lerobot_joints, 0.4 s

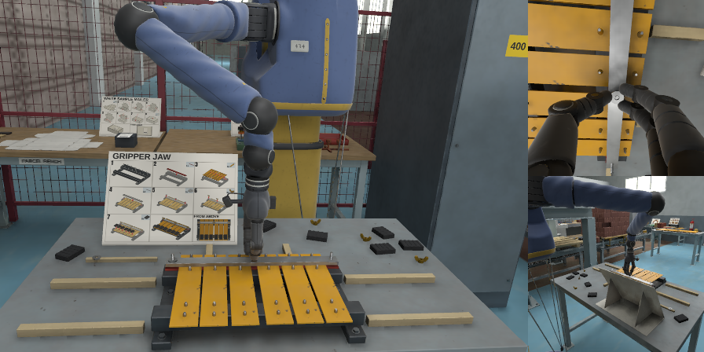R joints 85 42 -114 96 -65 -5 -33, 741 -291 99, -3 0 -100, -100 7 3, 10, tips 0 -18 176, 15 14 177, -15 14 178. Torso joints 918. Base. Camera 1698 -451 607, -94 17 -30, 17 98 5
{"j1.pos": 85.3, "j2.pos": 42.0, "j3.pos": -113.6, "j4.pos": 95.6, "j5.pos": -64.5, "j6.pos": -5.2, "j7.pos": -33.1, "grip.pos": 6, "thumb_x.pos": 0.0, "thumb_y.pos": -17.8, "thumb_z.pos": 175.6, "index_x.pos": 15.2, "index_y.pos": 14.3, "index_z.pos": 177.4, "middle_x.pos": -15.2, "middle_y.pos": 14.2, "middle_z.pos": 177.8, "t1.pos": 918.4, "forward.pos": 0.0, "left.pos": 0.0, "turn_left.pos": 0.0}

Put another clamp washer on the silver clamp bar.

{"j1.pos": 84.5, "j2.pos": 41.7, "j3.pos": -113.7, "j4.pos": 94.8, "j5.pos": -63.8, "j6.pos": -5.5, "j7.pos": -33.6, "grip.pos": 0, "thumb_x.pos": 0.0, "thumb_y.pos": -12.4, "thumb_z.pos": 173.6, "index_x.pos": 15.2, "index_y.pos": 11.9, "index_z.pos": 175.7, "middle_x.pos": -15.2, "middle_y.pos": 10.0, "middle_z.pos": 175.6, "t1.pos": 918.4, "forward.pos": 0.0, "left.pos": 0.0, "turn_left.pos": 0.0}
